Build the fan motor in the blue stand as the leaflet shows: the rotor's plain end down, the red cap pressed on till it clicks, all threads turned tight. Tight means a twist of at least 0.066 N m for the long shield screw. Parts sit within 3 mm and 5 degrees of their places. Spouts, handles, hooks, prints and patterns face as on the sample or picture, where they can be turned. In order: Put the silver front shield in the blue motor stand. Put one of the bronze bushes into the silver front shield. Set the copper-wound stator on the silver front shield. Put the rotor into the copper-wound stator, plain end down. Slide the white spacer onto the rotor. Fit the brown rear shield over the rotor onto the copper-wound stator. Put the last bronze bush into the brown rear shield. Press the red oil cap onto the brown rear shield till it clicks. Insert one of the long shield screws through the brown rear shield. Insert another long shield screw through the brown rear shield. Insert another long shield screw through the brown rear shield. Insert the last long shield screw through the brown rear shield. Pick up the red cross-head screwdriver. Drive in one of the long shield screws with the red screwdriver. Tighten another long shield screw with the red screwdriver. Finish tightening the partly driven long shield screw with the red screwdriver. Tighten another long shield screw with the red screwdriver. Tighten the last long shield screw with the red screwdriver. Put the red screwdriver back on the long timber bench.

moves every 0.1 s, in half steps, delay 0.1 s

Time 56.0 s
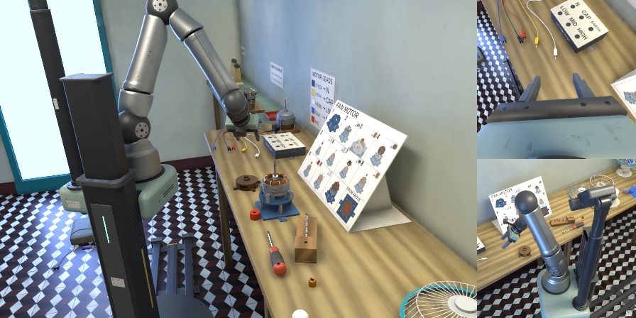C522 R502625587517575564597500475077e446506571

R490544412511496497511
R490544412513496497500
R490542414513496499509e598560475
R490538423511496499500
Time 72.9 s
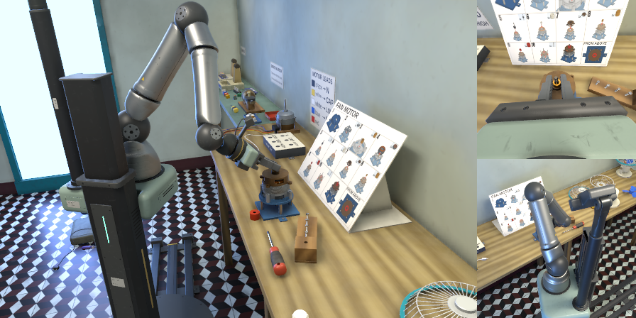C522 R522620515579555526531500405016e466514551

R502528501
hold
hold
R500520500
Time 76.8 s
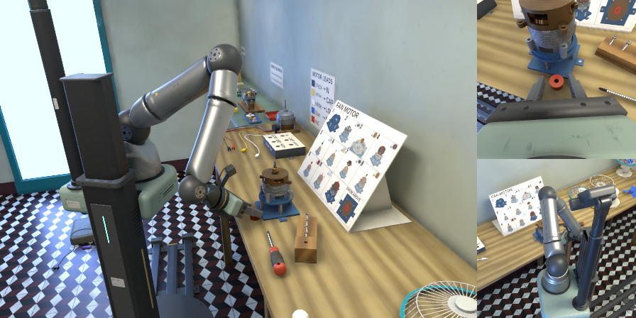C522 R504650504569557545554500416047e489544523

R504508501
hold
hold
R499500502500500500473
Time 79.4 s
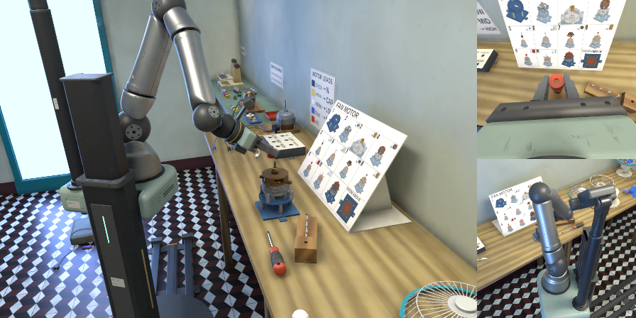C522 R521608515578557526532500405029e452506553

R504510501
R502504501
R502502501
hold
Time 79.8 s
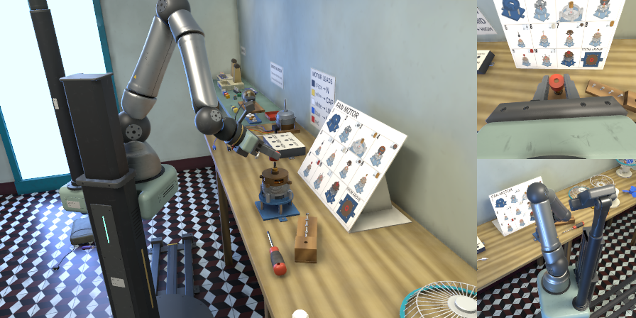C522 R522610515578557525530500405029e453506553

hold
R501508498
R501516498499500498500
R502524501
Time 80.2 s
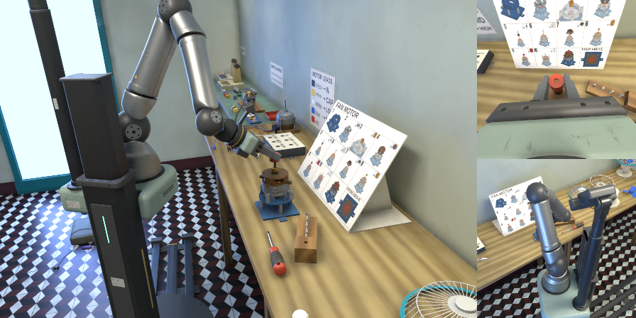C522 R522612515578557525531500405029e456508553

R500526500e536522506
R500524500e534522505
R500522500
R498518499
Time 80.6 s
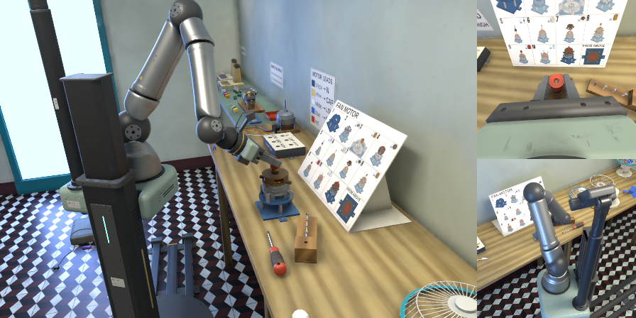C522 R522617515578557525531499405029e463512554

R501516498
R501516498
R502516501
R500516500
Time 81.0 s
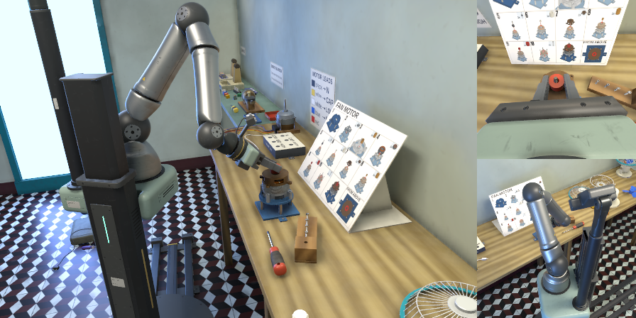C522 R522621515578557525531499405029e467515554

R500516500
R500522500
R502526501499500504500
hold
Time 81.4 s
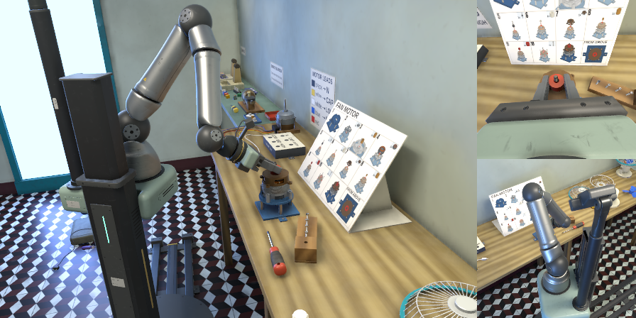C522 R522621515580554526531499405029e469516553

hold
R500520500
R500512500
R500508500
R498502499
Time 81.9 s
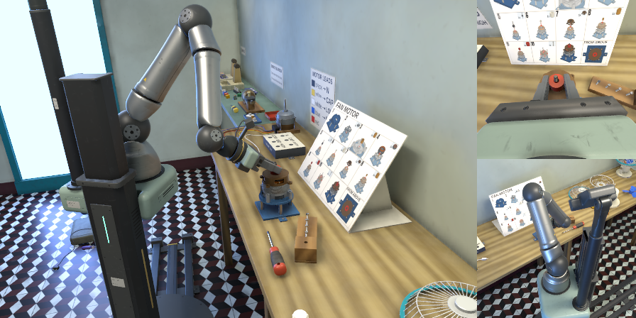C522 R522621515579555526531500405029e468516553

hold
hold
hold
R500502500499500502511
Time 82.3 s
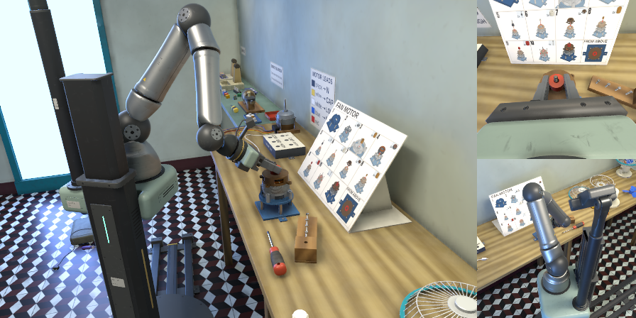C522 R522621515579556525531500405029e467515553

hold
hold
hold
hold
hold
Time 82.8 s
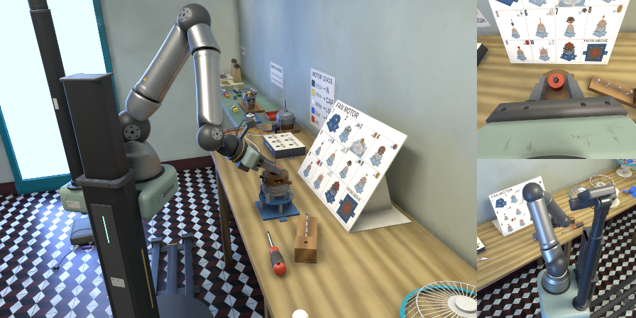C522 R522621515578557525531500405040e467515553

R490482497
R483460493
R483438493
R491428495499500502497
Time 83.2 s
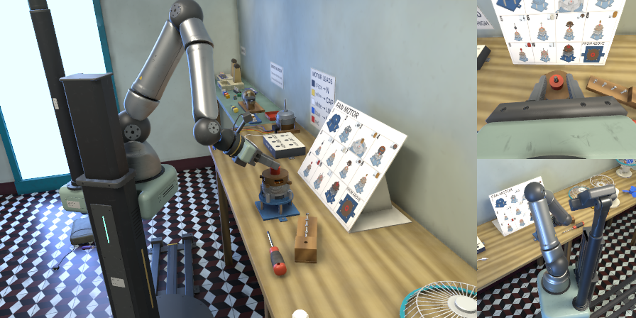C522 R519613514578557525531500405040e457508552

R502442492498502508500
R513468483496508515497
R524500473493512525500e497500520
R526526466492514529496e537520531
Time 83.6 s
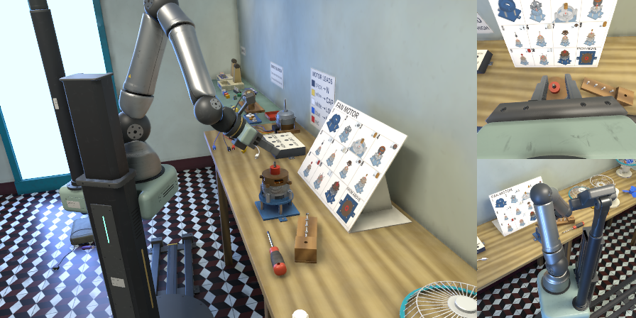C522 R521606510572566519526500403034e446503554

R530538465492514531500e556530532
R528536464494516531496
R526536466493516533500
R525538467495516534497
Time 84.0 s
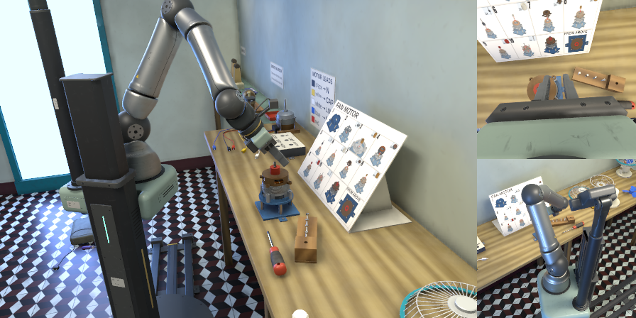C522 R528614503555583508515500401026e459511560

R525536467497516532500
R526536466497514532497
R525540467497514532500
R525542467499516533500
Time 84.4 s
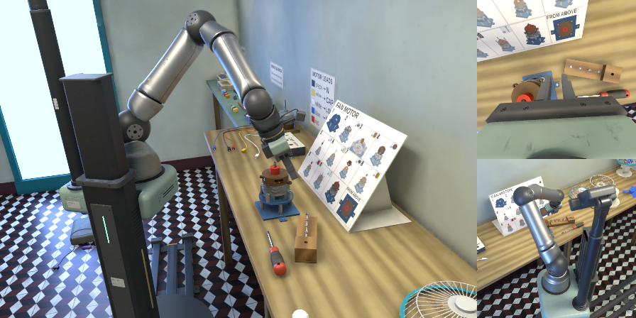C522 R533622495533594501504500400020e475524564

R525546467499516533500
R525548469502514532500
R521546475503514528500
R517542476502512523500
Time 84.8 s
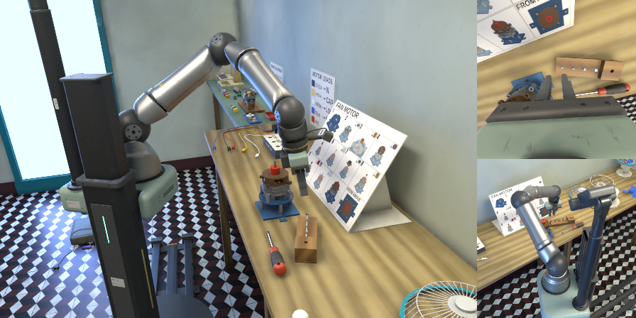C522 R539632489510600500492500400020e490541561

R513532483502508517500
R507522489501506513500
R503512497
R501508498
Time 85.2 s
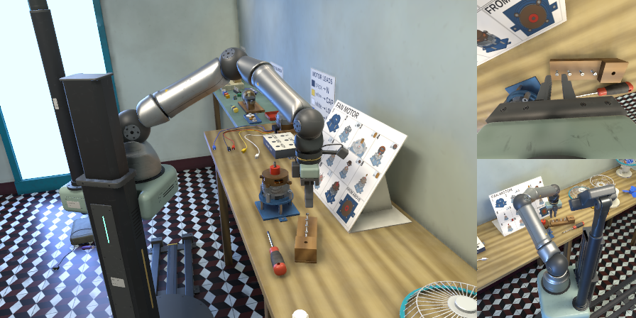C522 R541637486499600500487500401020e495549558

hold
hold
hold
R500518500
R500536500
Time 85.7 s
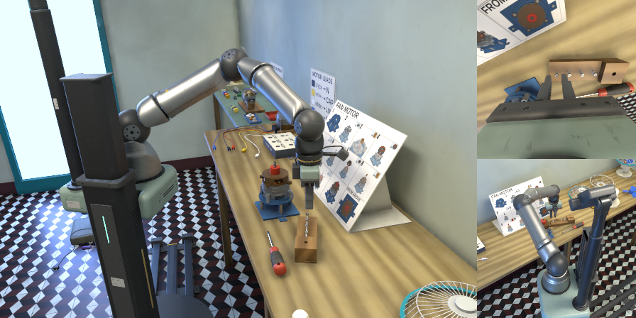C522 R541638486500600500488500401020e495550558

R499536498e510522501
R498526499
R500514500
hold
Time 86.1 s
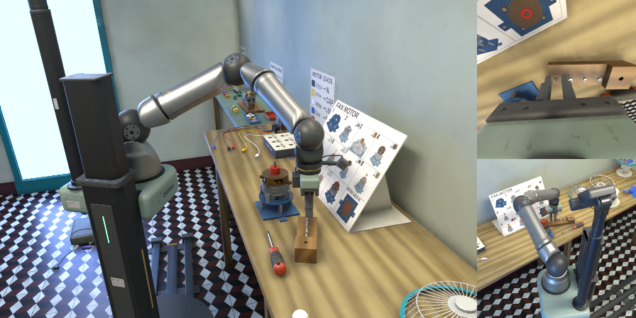C522 R540645486500600500488500401020e497553558

R500500500
R500500500500500500480
hold
R500500500
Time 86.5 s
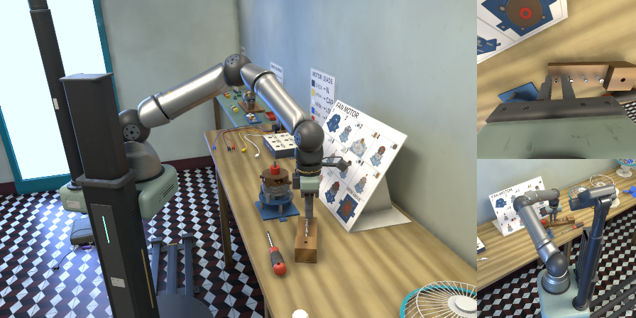C522 R540645486500600500488500401007e497554557

hold
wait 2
R500480500
R499460502
R495456509500504500500
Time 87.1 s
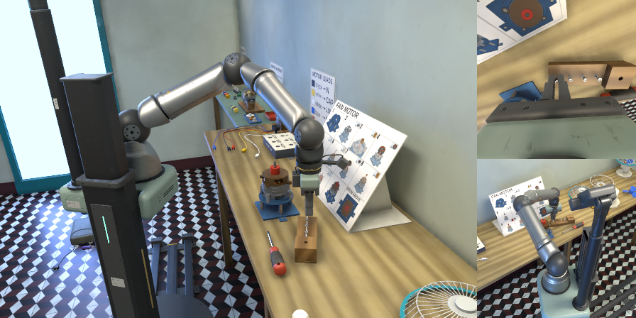C522 R540641486500600500488500401007e496551558

R493460517500512500500
R487454534500522500500
R478442550500530500500
R474436559499536502500
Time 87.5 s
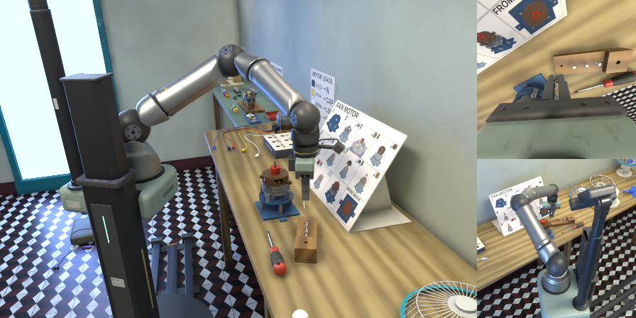C522 R537630493501600500473500404007e490544566

R476436558499536502500e465472559
R478444552502532501500e468478551
R480454542502528501500e470482542
R487472532499522502500e480488530
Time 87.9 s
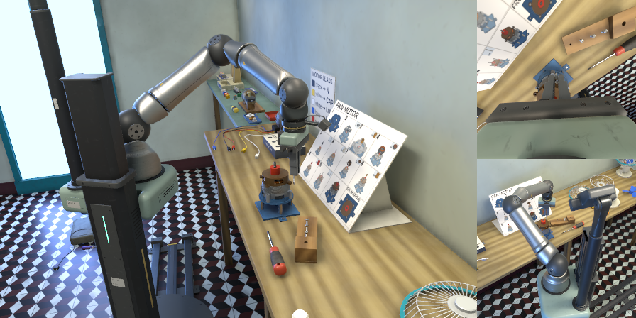C522 R532618504500600500449500414007e483539577

R492490523499514502500e488494520
R495502511e495500509
R497506503
hold
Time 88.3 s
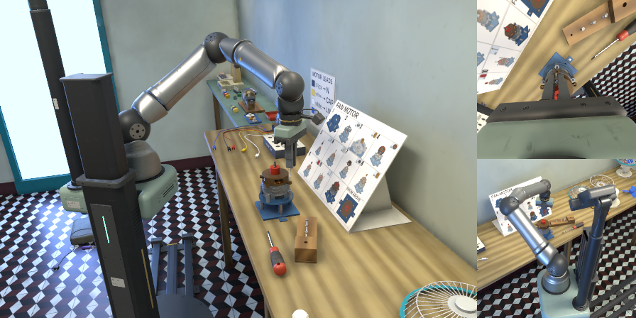C522 R531617507500600500444500417007e481538580

R500502500
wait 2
R499510498498500501500
R499520498495500503500
R500522500
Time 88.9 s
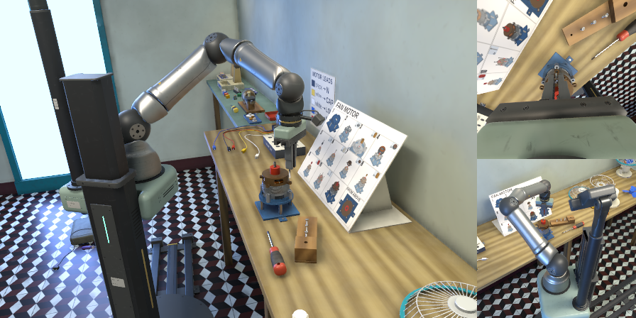C522 R531619507499600499444498417007e482540581

R502518501
R501522498
R500526500
R500526500
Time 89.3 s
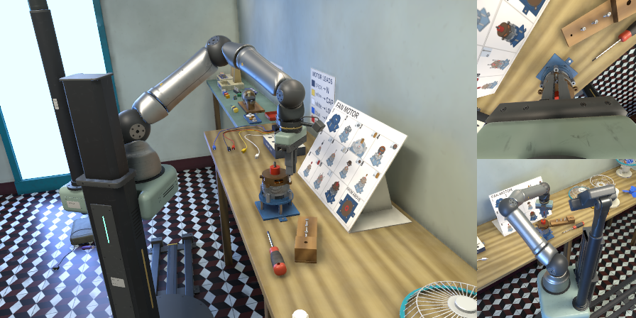C522 R531624507498600498444497417007e483542581

R500522500
R500514500
hold
hold
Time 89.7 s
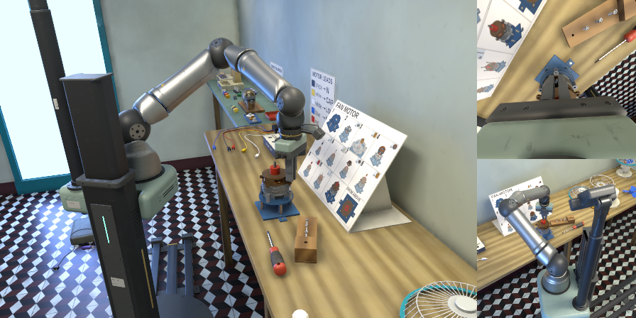C522 R531628507498600498444497417007e484543581

hold
R500502500
R500506500
R500508500
R500506500
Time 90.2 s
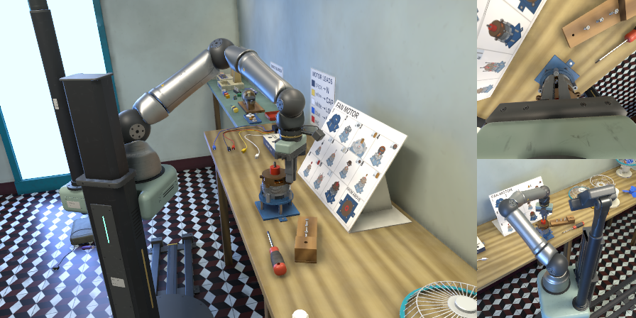C522 R531629507498600498444497417007e485543581

hold
hold
R500502500500500500510
R500502500500500500509
hold
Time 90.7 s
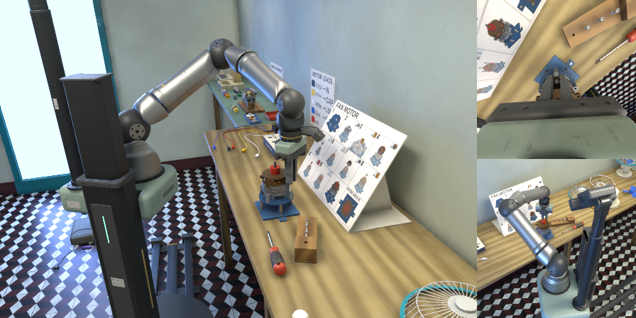C522 R531629507498600498444497417016e485543581

hold
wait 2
R500478500
R501456496
R505444483500492500500
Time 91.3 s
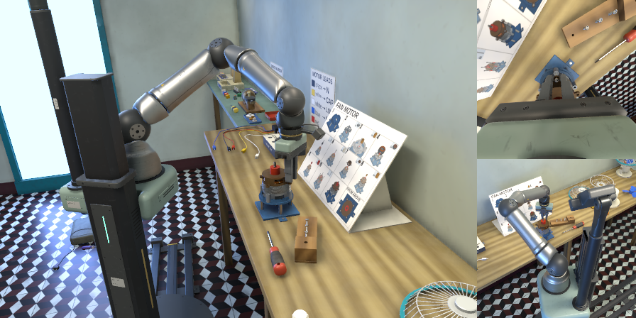C522 R531624507498600498444497417016e483541580

R512448464500482500500
R515478444502474499500e517496451
R518514432502468499500
R522548427502466501500
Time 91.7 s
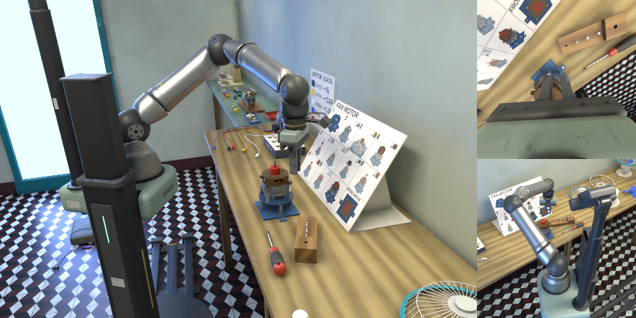C522 R534620496499600499461498408016e487540570

R521566429502468499503
R519570437501472498500
R515560446501474498500
R510542461501480498500
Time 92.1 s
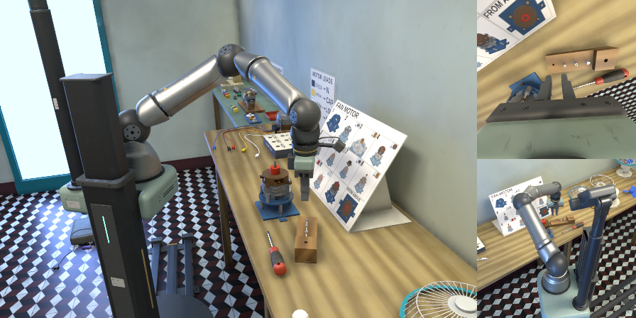C522 R538634482500600500482500402019e494548556

R507528475501488498500
R503516490
R499508496
hold
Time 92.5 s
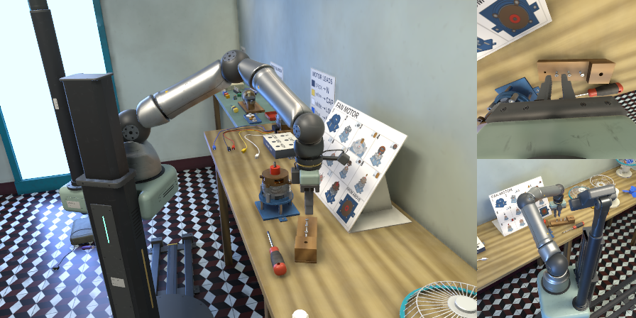C522 R539638478500600500488500401019e496550552

hold
hold
R500518500
R500536500
R500536500
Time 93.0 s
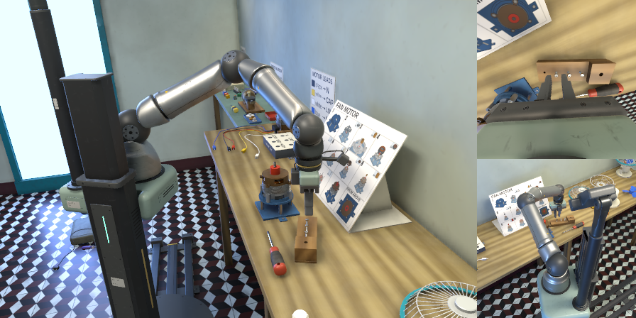C522 R539641478500600500488500401019e496552552

R500526500
R500514500
hold
R498500499
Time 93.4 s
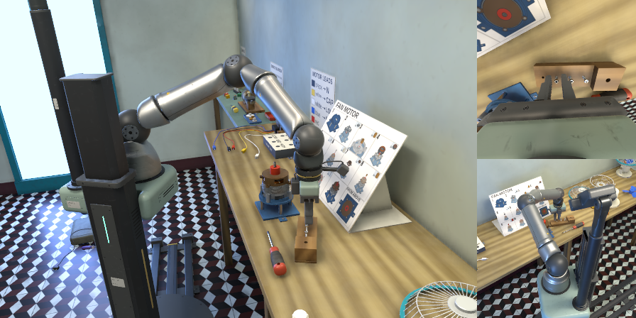C522 R539645478500600500487500401019e497553551

R498500499500500500481
hold
hold
hold
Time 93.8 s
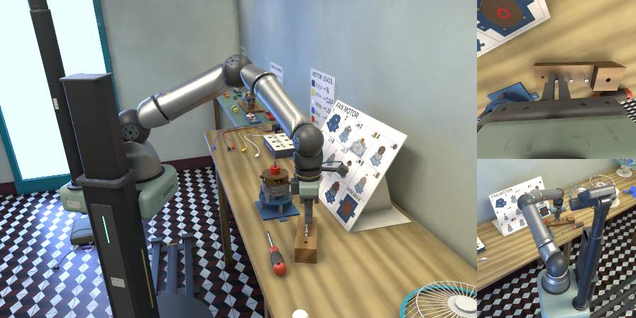C522 R539645478500600500487500401007e497553551

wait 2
R501480498
R500460500e494488507
R498446506500496500500
R499440512500492500500
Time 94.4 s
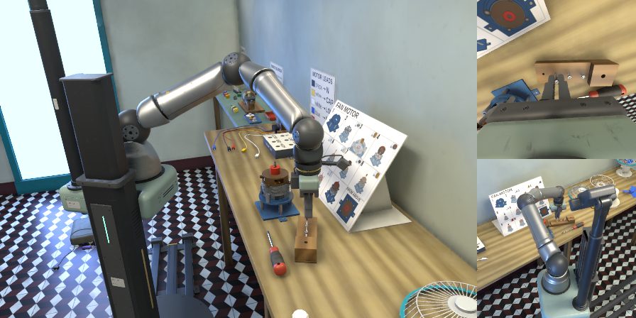C522 R539638479500600500489500401007e496550553

R496426524500484500500
R493418535499476502500
R490416543499472502500
R490424545502470501500
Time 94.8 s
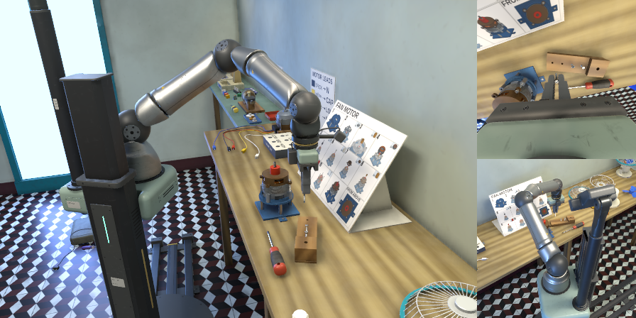C522 R537621486500600500505500400007e489539558

R488438546502470501500
R487456548500468500500
R488474551500466500500e470472535
R488488551499466502500e473478532
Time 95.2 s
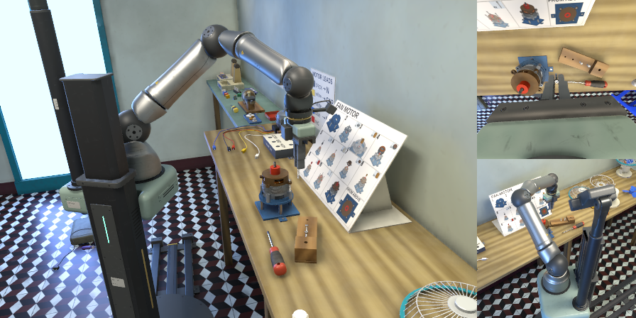C522 R535610496501600500529500404007e480530565

R488496553499466502500e469476529
R488498553500466500500e468476527
R488498553500464500500e469476525
R488498553502464501500e467476522
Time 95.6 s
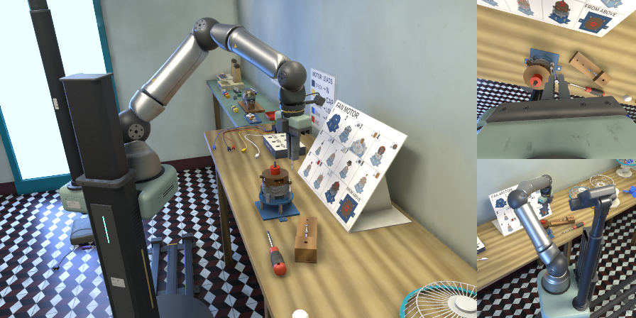C522 R532610508500600500554500416007e473525572

R488498553502466501500
R488498553500466500500
R488500553500466500500
R488502551500466500500
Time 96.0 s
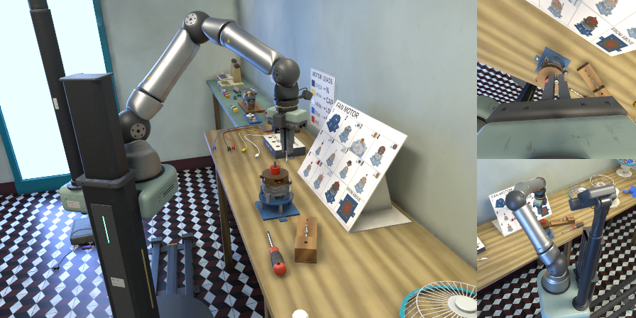C522 R529609520500600500574500433007e466520576

R492516537500474500500
R493530525502484501500
R497534510
R499530504500498500500
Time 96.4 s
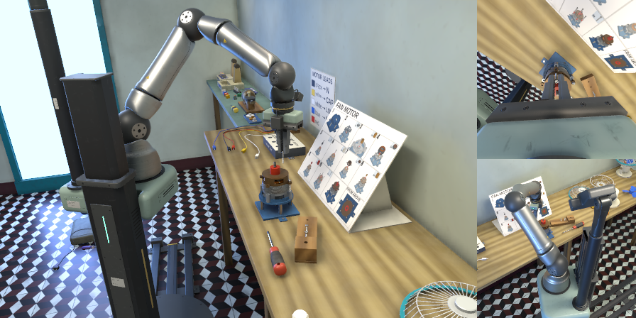C522 R528615525500600501583501444007e464519577

R500518500
R499510498
hold
hold
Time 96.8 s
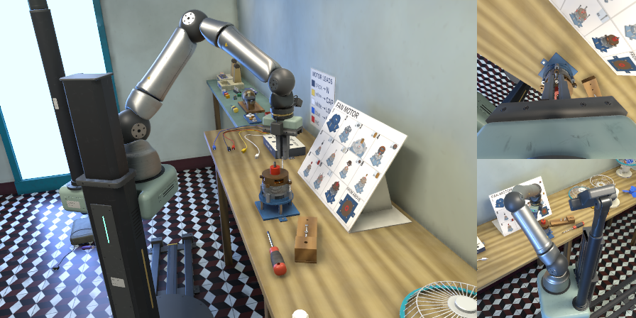C522 R528617525500600501583500444007e465520577

R500500500
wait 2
R500510500497500497500
R498520499495500495500
R498522499
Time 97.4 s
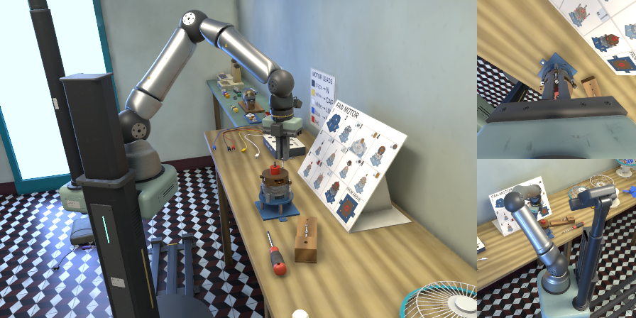C522 R527620525502600499583498444007e465520578

R500518500
R500522500
R500524500
R500526500
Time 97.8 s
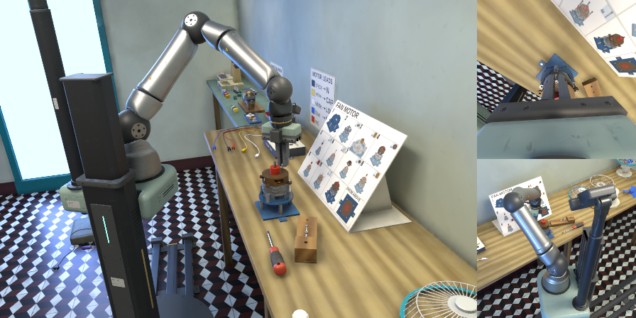C522 R527625525502600499583497444007e467522578

R500522500
R500512500
R500504500
hold
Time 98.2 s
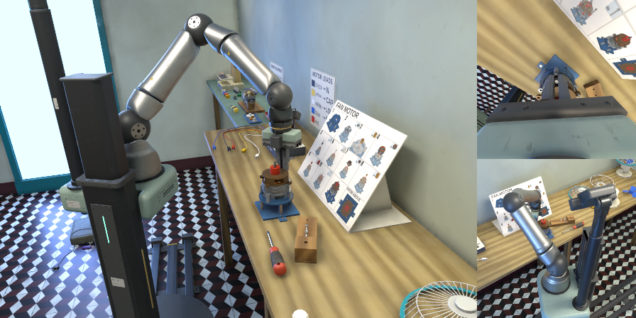C522 R527628525502600498583497444007e468523578

hold
R502502501
R502506501
R500506500
R500506500
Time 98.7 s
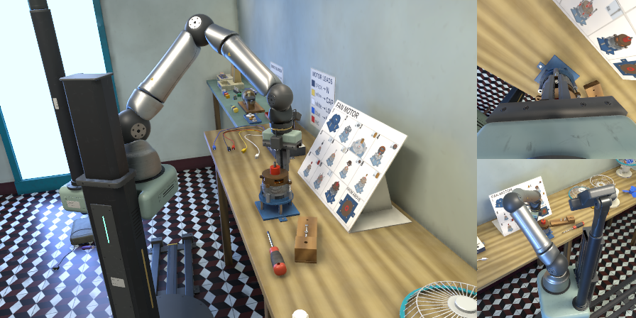C522 R528629525502600498583497444007e469523578

hold
hold
R501500498500500500510
R501500498500500500509
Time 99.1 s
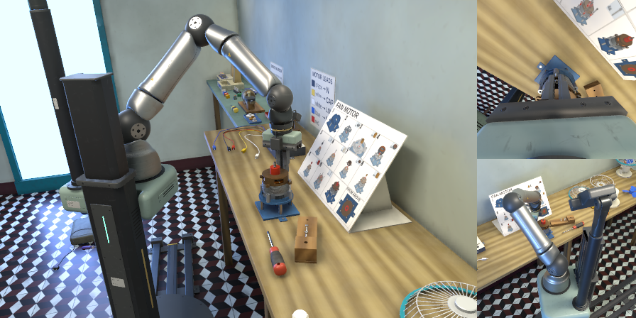C522 R527629525502600499583497444009e469523578

hold
hold
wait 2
R500480500
R500456500
